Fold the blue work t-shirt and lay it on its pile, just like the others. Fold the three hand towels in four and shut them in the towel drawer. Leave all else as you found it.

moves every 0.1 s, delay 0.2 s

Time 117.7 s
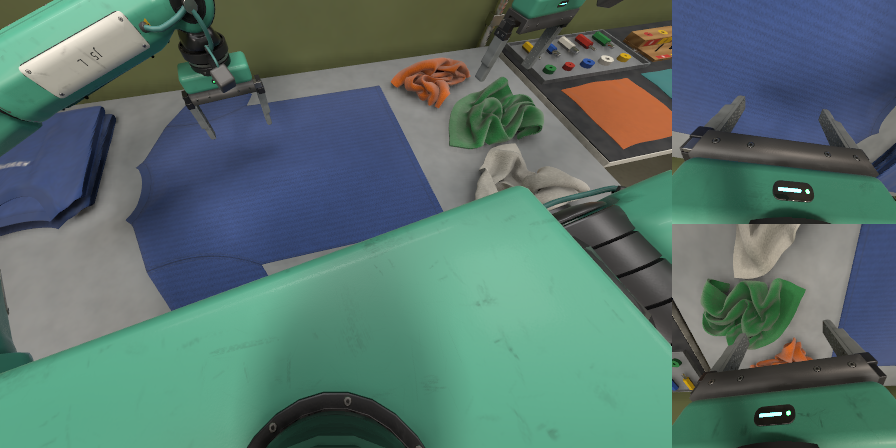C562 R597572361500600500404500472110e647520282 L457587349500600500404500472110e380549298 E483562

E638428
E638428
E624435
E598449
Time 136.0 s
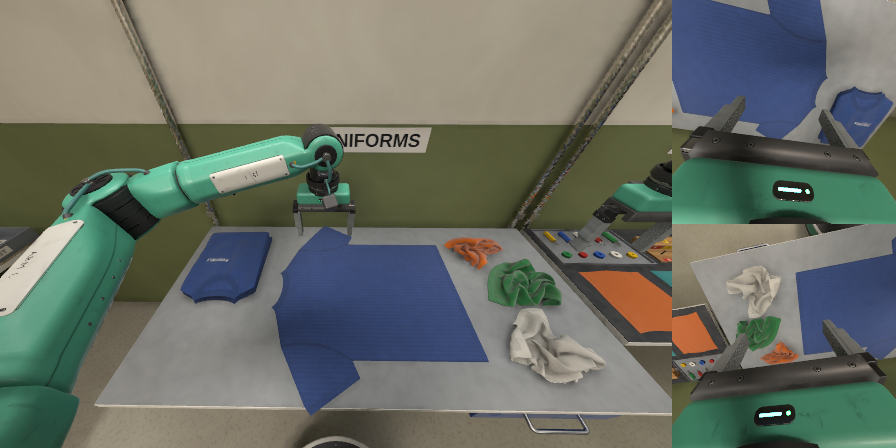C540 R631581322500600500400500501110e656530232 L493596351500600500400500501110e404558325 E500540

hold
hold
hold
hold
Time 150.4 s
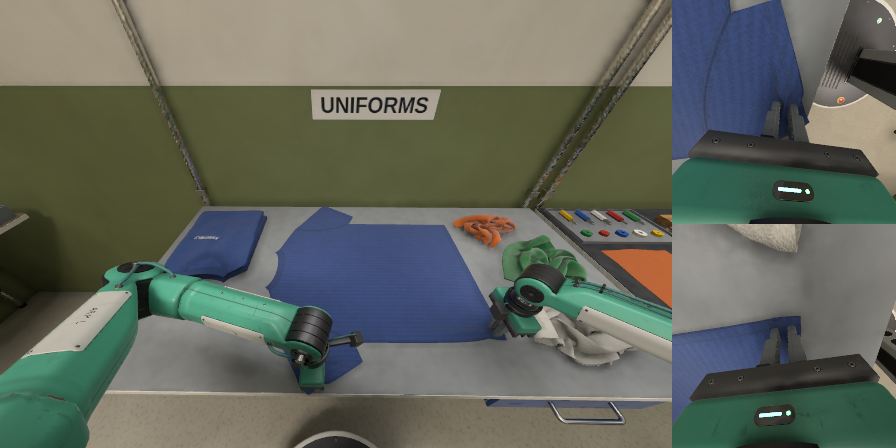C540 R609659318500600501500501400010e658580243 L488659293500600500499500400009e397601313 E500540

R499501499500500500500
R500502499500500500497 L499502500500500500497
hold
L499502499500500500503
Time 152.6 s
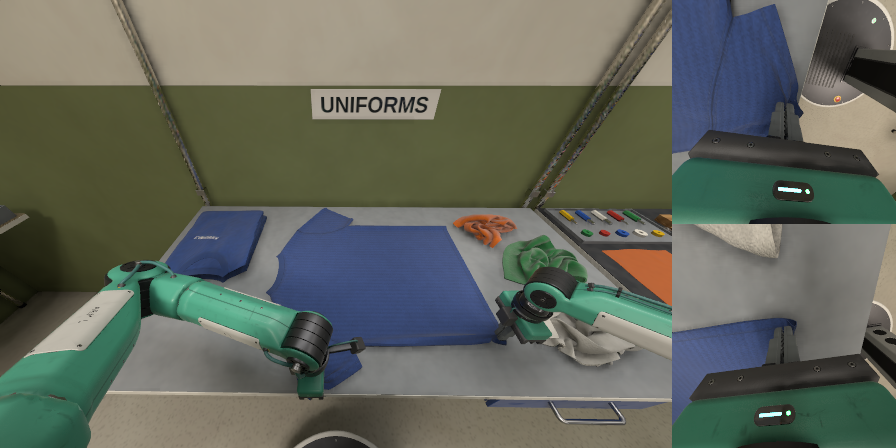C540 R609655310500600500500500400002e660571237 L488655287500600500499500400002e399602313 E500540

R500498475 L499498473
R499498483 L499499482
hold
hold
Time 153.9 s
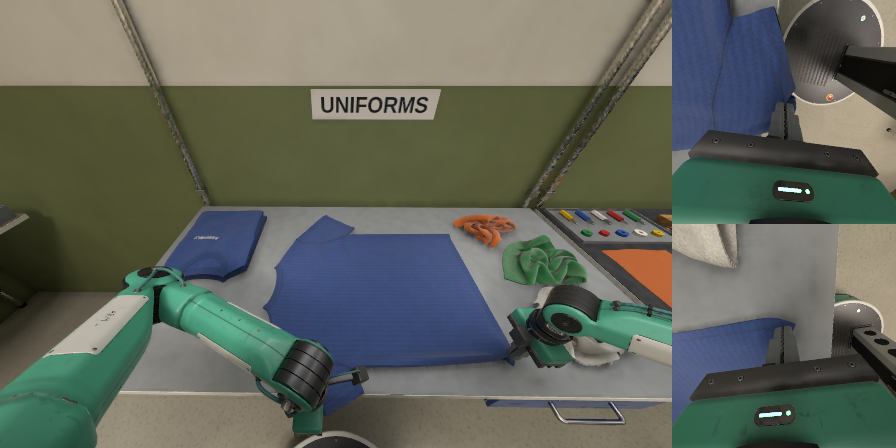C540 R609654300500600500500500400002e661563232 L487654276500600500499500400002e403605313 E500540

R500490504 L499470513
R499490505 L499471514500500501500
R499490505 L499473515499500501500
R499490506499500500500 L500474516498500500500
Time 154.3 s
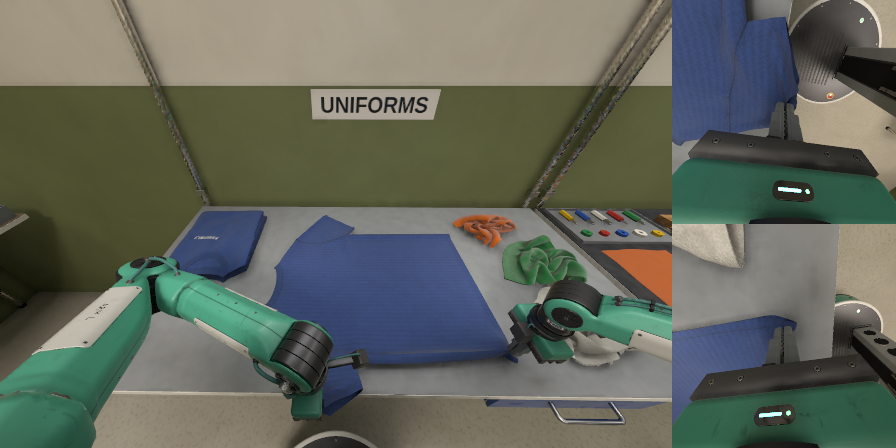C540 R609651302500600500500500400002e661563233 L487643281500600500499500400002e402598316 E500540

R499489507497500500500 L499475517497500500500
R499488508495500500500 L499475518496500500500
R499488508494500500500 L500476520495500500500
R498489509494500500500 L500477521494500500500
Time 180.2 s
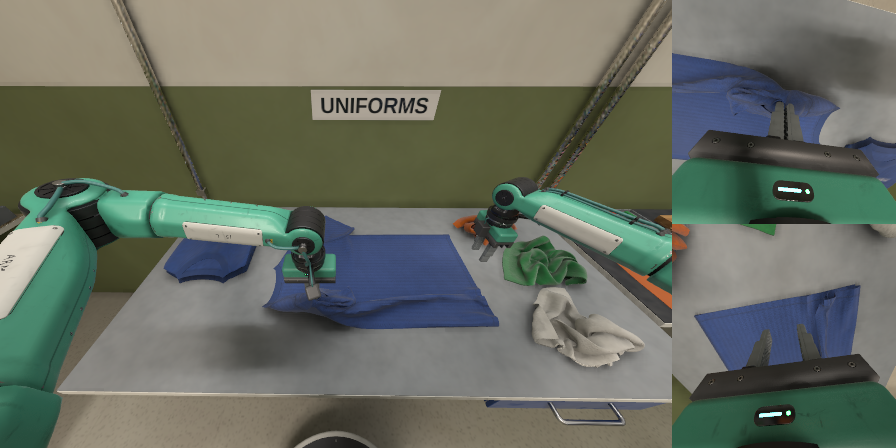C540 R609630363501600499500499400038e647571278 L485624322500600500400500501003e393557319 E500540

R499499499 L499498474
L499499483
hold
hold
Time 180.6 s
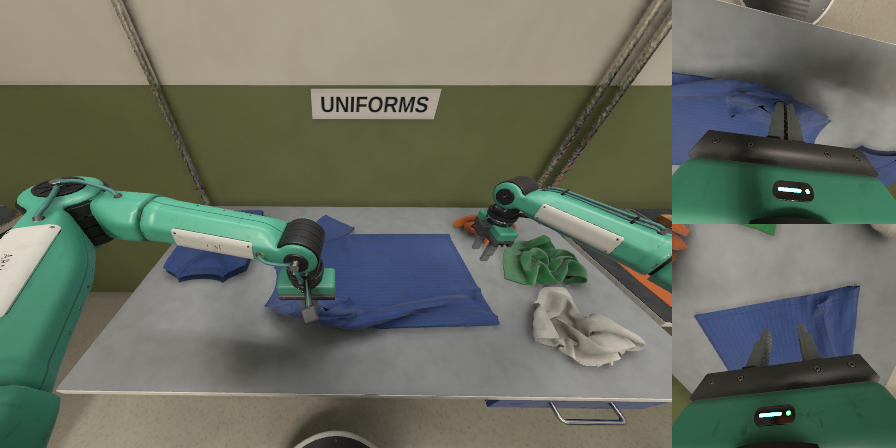C540 R609630363501600499500499400038e647571278 L485623313500600500400500501003e393557320 E500540

hold
hold
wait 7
L492509499
L485517499
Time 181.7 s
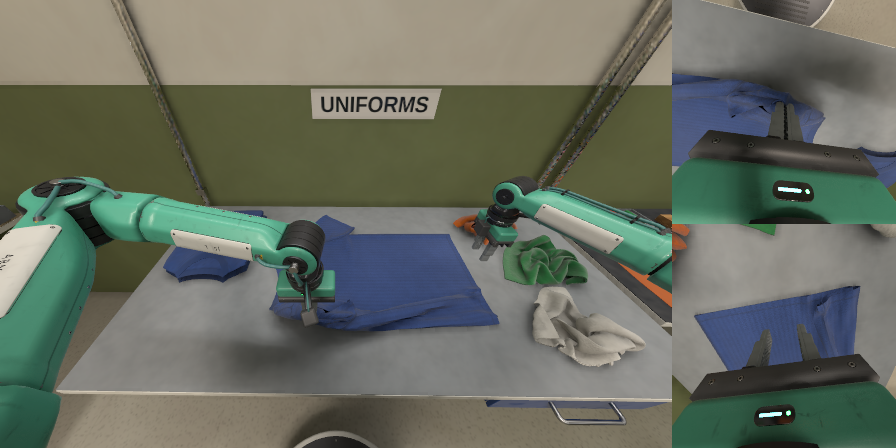C540 R609630363501600499500499400038e647571278 L485623312500600500400500501003e393557319 E500540

L485516500
L489510503
L493506510
L495504519
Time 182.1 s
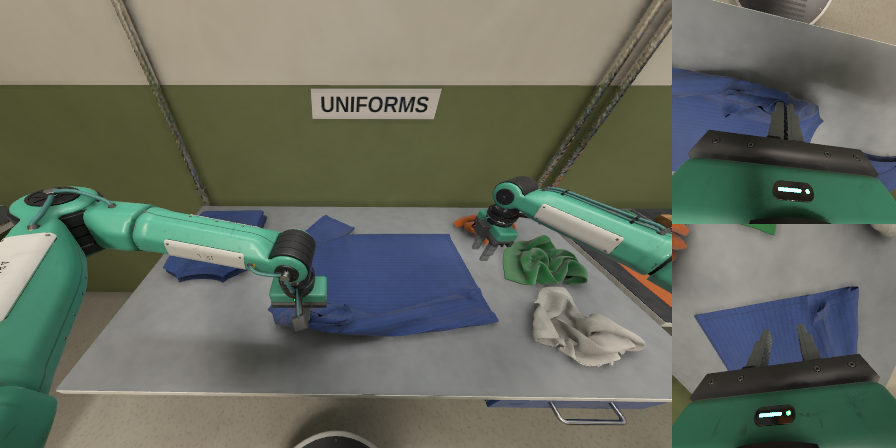C540 R609630363501600499500499400038e648571278 L480630313500600500400500501003e388561317 E500540

L496503525
L497502527
L497503525
L497505523e501499501
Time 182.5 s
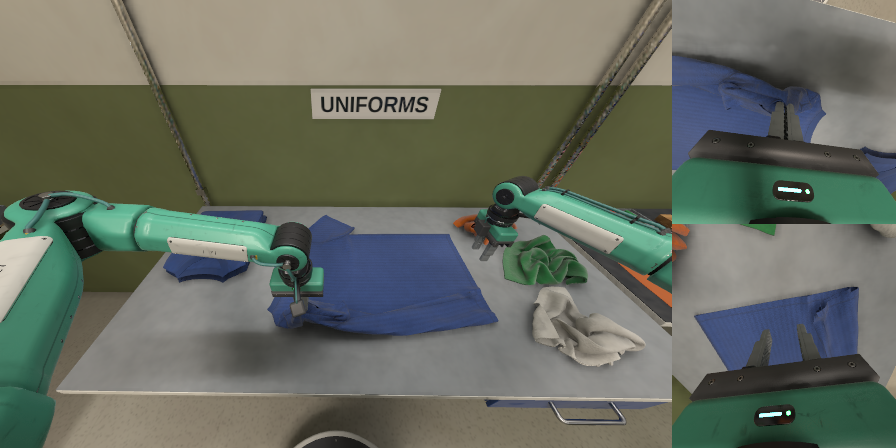C540 R609630363501600499500499400038e647571278 L478631323500600500400500501003e387561316 E500540

L498508521
L498509521
L498511520
L498512519
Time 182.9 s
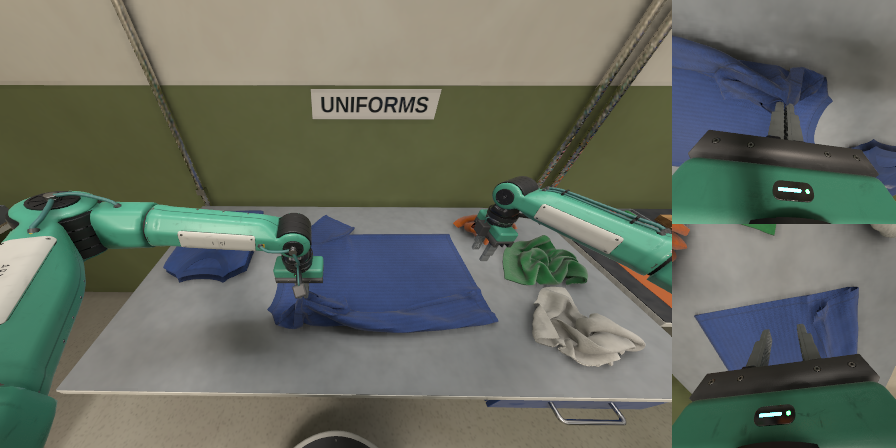C540 R609630363501600499500499400038e647571278 L478635333500600500400500501003e388562317 E500540

L498513518
L499514516
L499516515
L499516514
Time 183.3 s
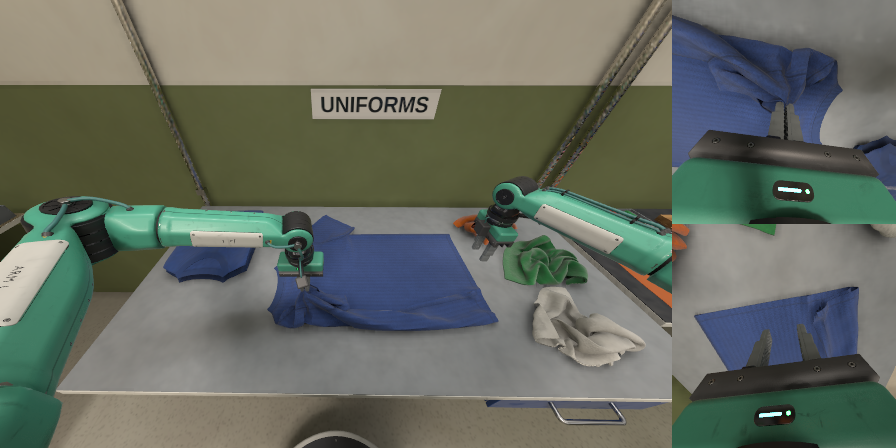C540 R609630363501600499500499400038e647571278 L478641342500600500400500501003e390566318 E500540

L499517513
L499519512
L499520511
L499520509
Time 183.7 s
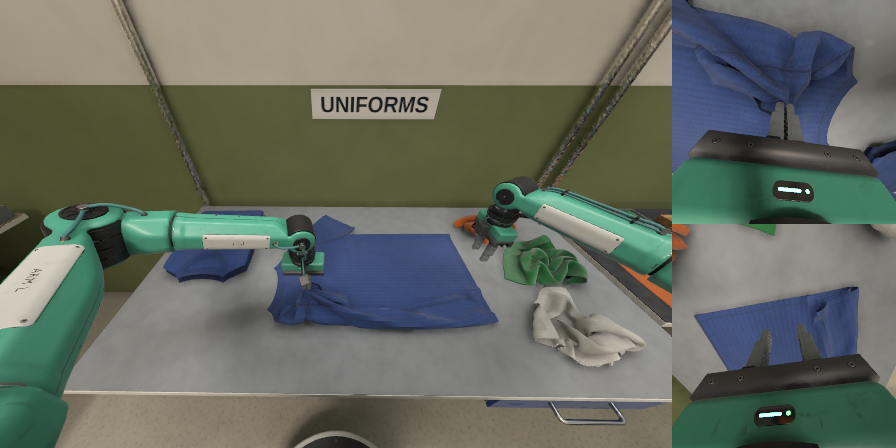C540 R609630363501600499500499400038e647571278 L478649348500600500400500501003e392570319 E500540

L500512505
hold
L499499499
hold
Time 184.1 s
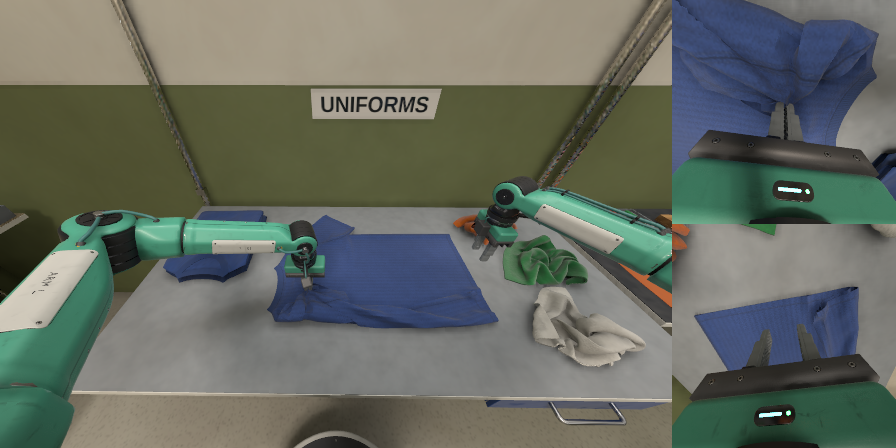C540 R609630363501600499500499400038e647571278 L478654351500600500400500501003e394573319 E500540

hold
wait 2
L499497500500500500523
L499495500500499500526
L499492502500493500500
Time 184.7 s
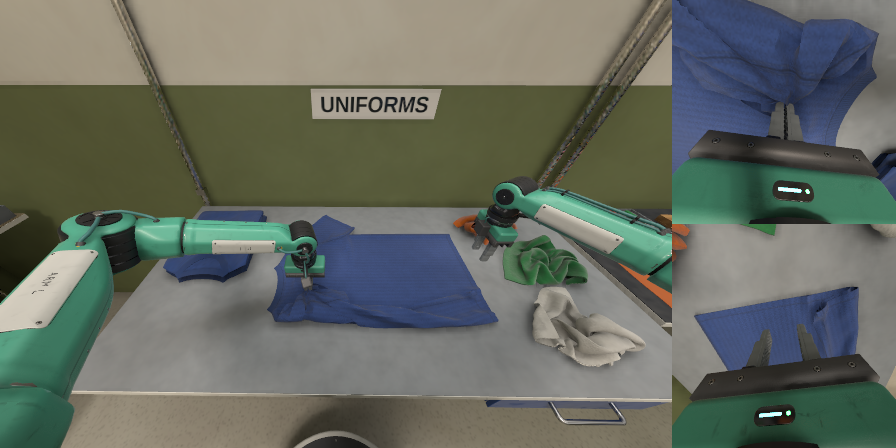C540 R609630363501600499500499400038e647571278 L478654351500600500400500501015e394573319 E500540

L500489503500486500503
L501487504500483500500
L501486505500483500503
L500487506500483500500
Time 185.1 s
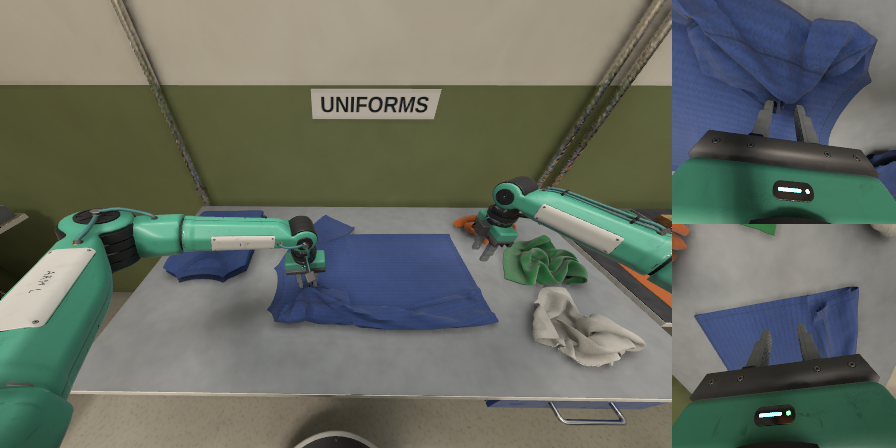C540 R609630363501600499500499400038e647571278 L478650352500600500401500484032e394572319 E500540

L500487506500482500500
L501489505500482500500
L501490504500483500504
L500491505501483500500e503494502
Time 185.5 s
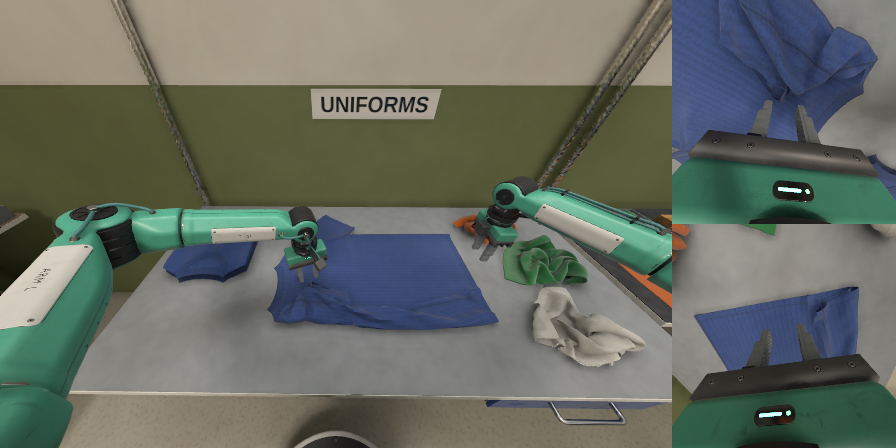C540 R609630363501600499500499400038e647571278 L479645355500600499409500458035e395570320 E500540

L500490505501483500500
L501490505500483500500
L501491505500483500504
L501493505500483500500
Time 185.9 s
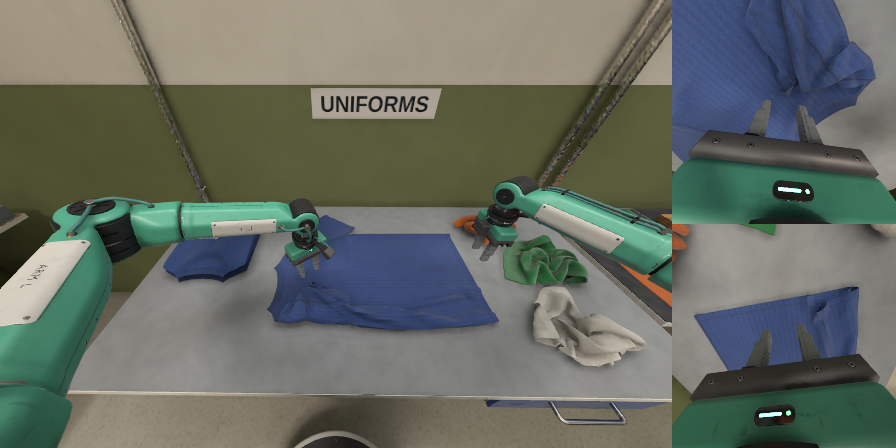C540 R609629363501600499500499400038e647571278 L479641357500600500423500436039e395567320 E500540

L501493505500483500500
L501493506500483500500
L501494505500484500500
L501496503500490500500
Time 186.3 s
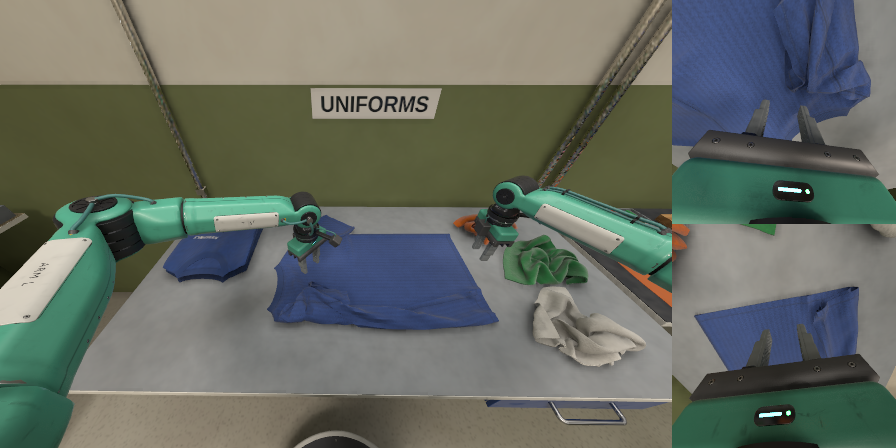C540 R609629363501600499500499400038e647571278 L480638360500600500442500419043e397566321 E500540

L500498501501496500500
L499499499
hold
R499498498 L499499499500502500500
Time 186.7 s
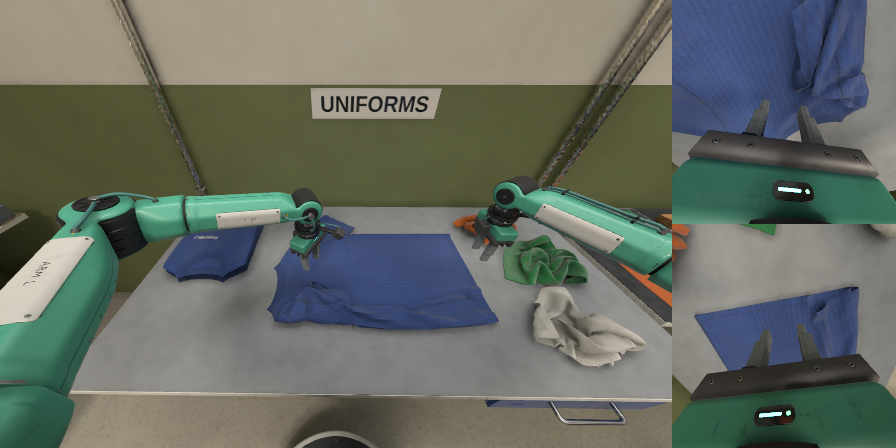C540 R609630363501600499500499400038e647571278 L480637361500600500450500413043e397566321 E500540

R497499491 L498499497500508500500
R494500483500500500503 L498500494500514500496
R493502479 L498501493500518500500
R493503480 L498501493500519500496
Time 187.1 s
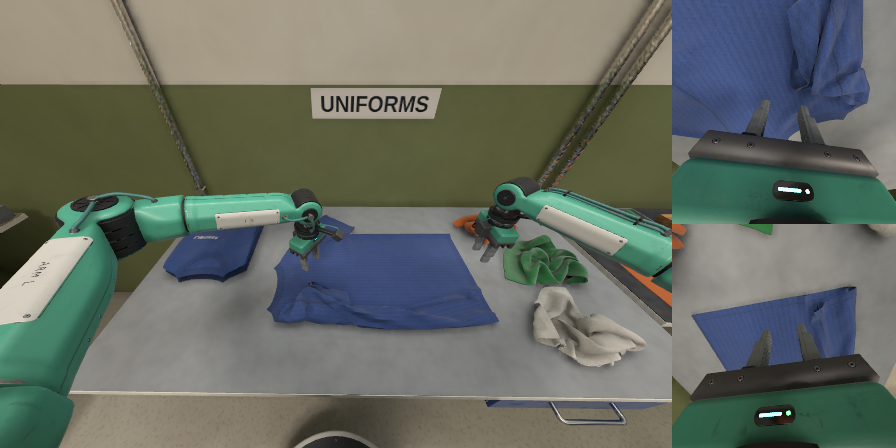C540 R608630359501600499500499400041e649571276 L480637360500600500441500420039e397566321 E500540

R494505483 L498502494500518500500
R494506484 L498503495500518500500
R495507485 L498504495500518500500
R495508485501500500503 L498505494500518500495
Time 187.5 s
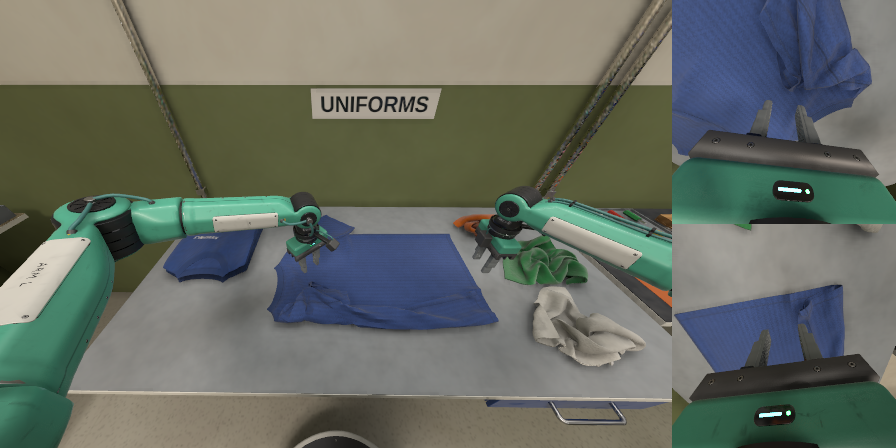C540 R606632352501600499499499400041e651572271 L480638358500600500421500439035e396566321 E500540

R495510487 L498505495499518500500
R496512488 L498506496499518500497
R496513490 L499507496500518499500
R497513492 L499508496500518499497
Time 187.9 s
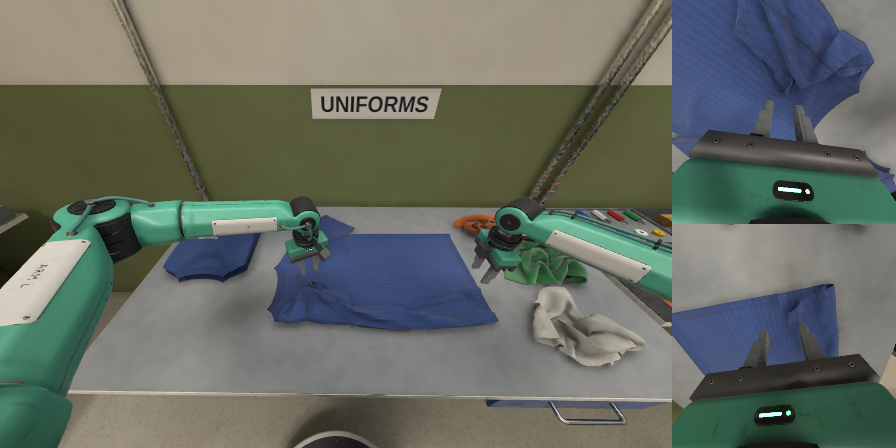C540 R604637346500600500499500400044e653573268 L479641357499600500407499463027e395568320 E500540

R497514492 L498508497500518500500
R498515493500500500503e500500500 L499509497500518500500
R499517495e499503501 L499511497500515500500
R499519497e499505501 L499513497500512500500
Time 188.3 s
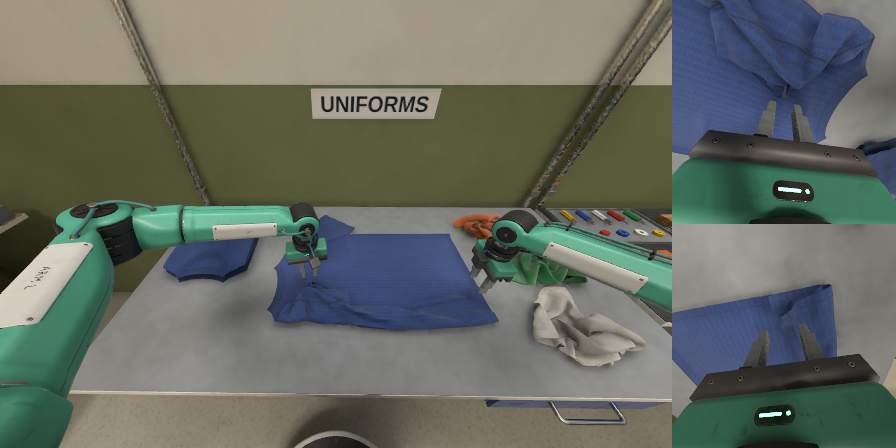C540 R603644343500600500499500400044e653574266 L479645355500600500401500489024e395569320 E500540

R499526498 L499521498500507500500
R499529499 L499526498500503500497
R499520499 L499518498500500500497
R499506499 L499506499
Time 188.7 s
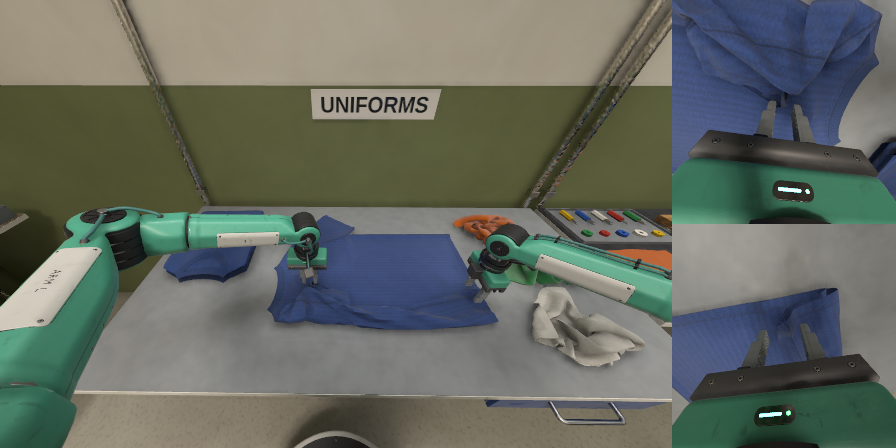C540 R603655343500600500499500400047e652577267 L479654355500600499400500501023e396574320 E500540

R499499498501500500497
R499498498500500500508
R500498499500500500500
hold
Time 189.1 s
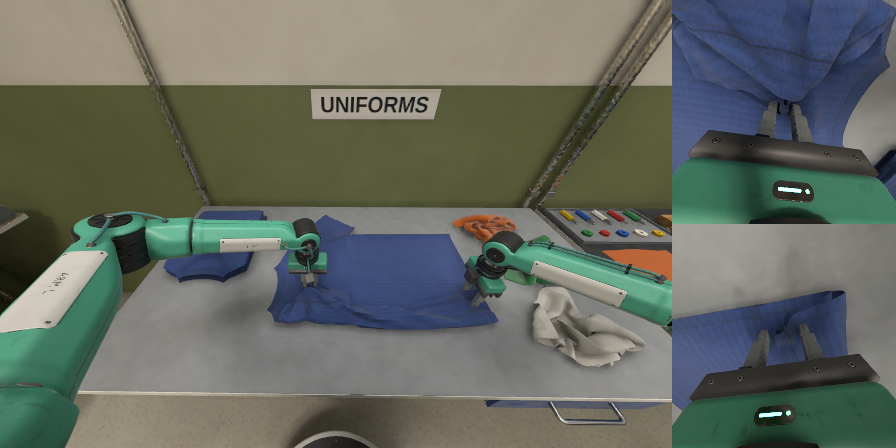C540 R603657343500600500499500400045e652578267 L479656355500600500400500501021e397575320 E500540

R499499499
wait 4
R499499500
R499499501
hold
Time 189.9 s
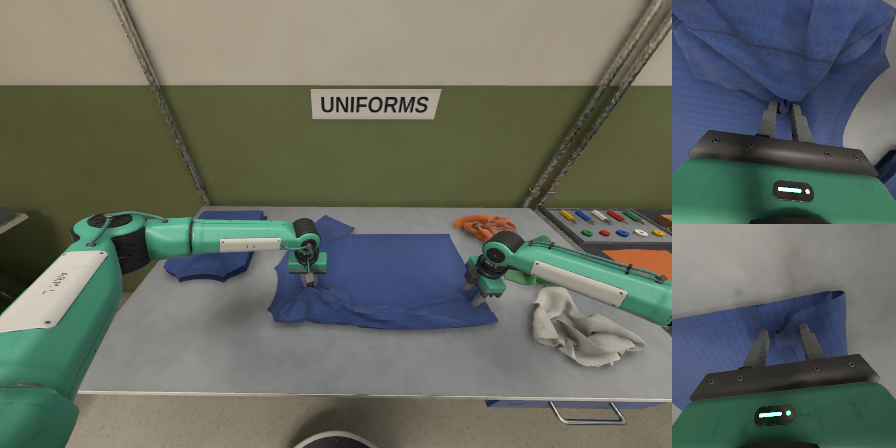C540 R603657343500600500499500400045e652578267 L479656355500600499400500501021e397575320 E500540

hold
hold
R500499499500500500490 L499499499500500500497
R500499499500500500490
hold
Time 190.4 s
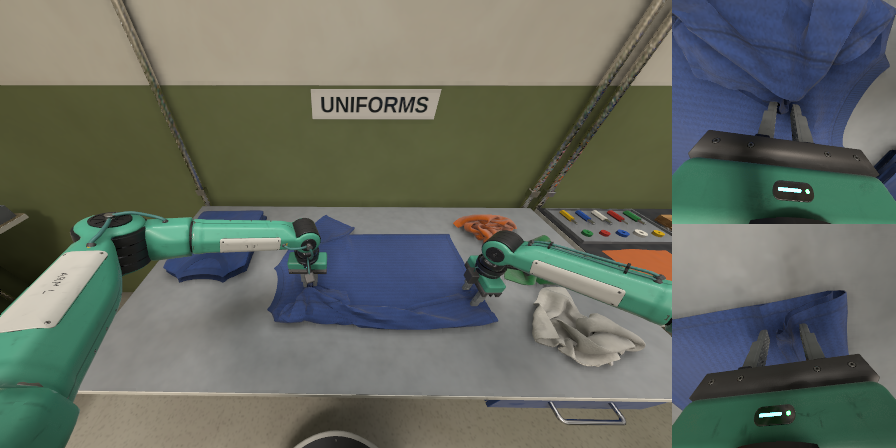C540 R603657343500600500499500400045e652578267 L479656355500600499400500501019e397575320 E500540

R499498499500500500503
R499498499500500500494 L500499499501500500496
hold
R499499499 L499499499
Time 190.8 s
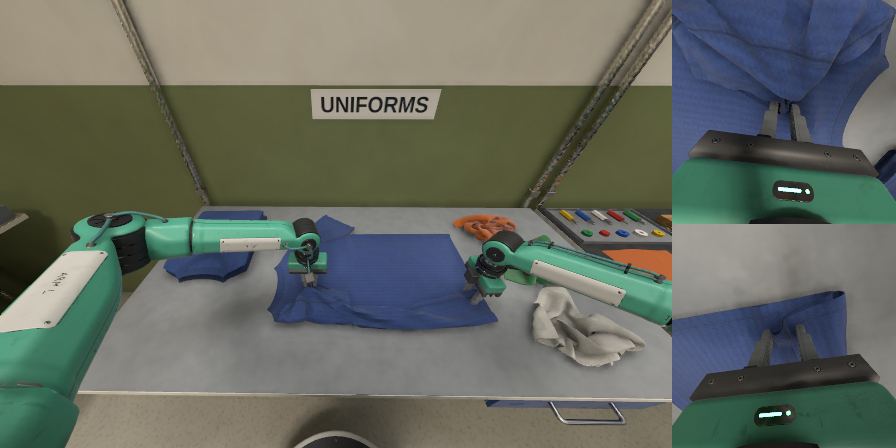C540 R603657343500600500499500400037e652578267 L479656355499600499400499501014e397575320 E500540

hold
R499499499500500500492 L499499499500500499496
hold
hold
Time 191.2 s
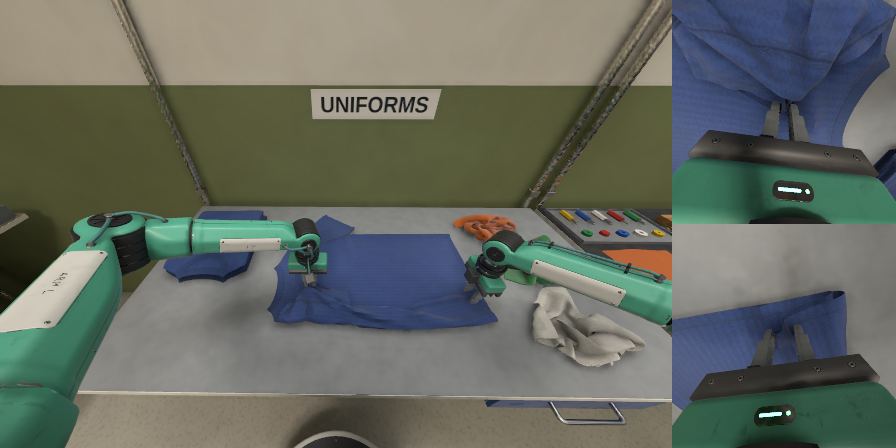C540 R603657343500600500499500400021e652578267 L479656355499600500400499501010e396575320 E500540

hold
R499499499500500500493 L499500499500500500497
hold
L499499499500500500504
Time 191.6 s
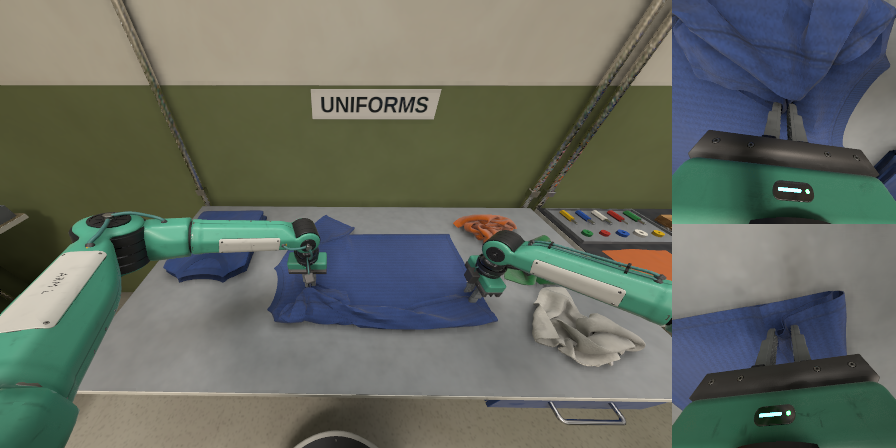C540 R603657343500600500499500400014e652578267 L479656355500600500400500501004e396575320 E500540

hold
R499499499500500500494 L499499499500500500497
L499499499500500500497
L499499499500500500505
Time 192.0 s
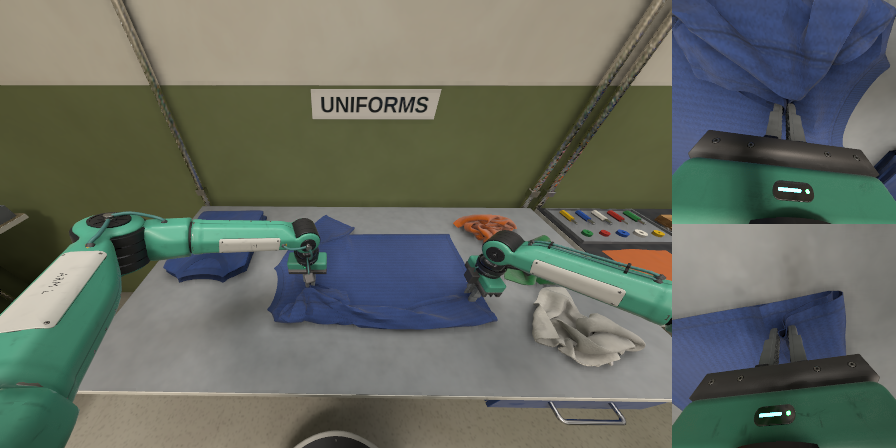C540 R603657343500600500499500400007e652578267 L479656355500600500400500501007e396575320 E500540

hold
R500498499501500499495 L500499499500500500495
hold
R499499499500500500500
